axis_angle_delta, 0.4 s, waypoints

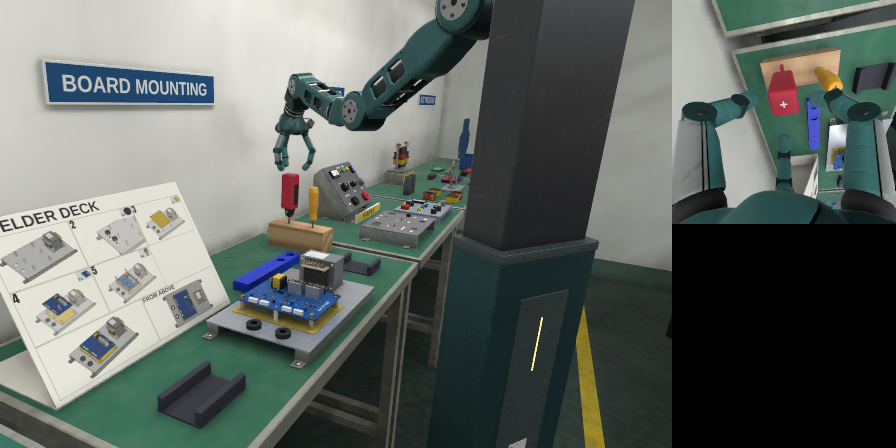R 675 97 1054, 0 0 -100, -100 3 0, 69, tips 0 -43 152, 37 21 152, -37 21 152. Base. Camera -623 646 1270, 84 -47 -27, -47 -88 6

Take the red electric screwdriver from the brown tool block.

position: 0.1 0.0 -4.5; rotation: -0.14 -0.98 0.17 0.1; gripper: 6.9; thumb: 0.0 0.0 0.0; index: 0.1 0.1 0.0; middle: 0.0 0.0 0.0
